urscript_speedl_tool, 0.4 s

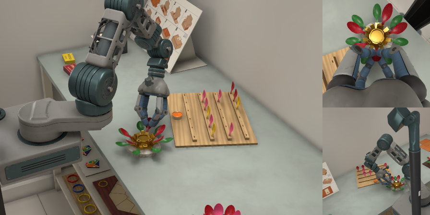R -28 1022 1546, -13 84 -53, -52 40 76, 12, tips 0 -15 155, 14 0 155, 0 17 156, -16 0 155. Base. Camera 1085, 1 53 85, 100 -1 0

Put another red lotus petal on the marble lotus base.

speedl(in_tool([-0.003, -0.001, -0.069, 0.00, 0.00, 0.00]), a=5)
rq_move(228)
set_thumb([0.000, -0.016, 0.000])
set_index([0.014, 0.000, 0.003])
set_middle([0.000, 0.010, -0.001])
set_ring([-0.014, 0.000, 0.002])
set_base([0.000, 0.000, 0.000])
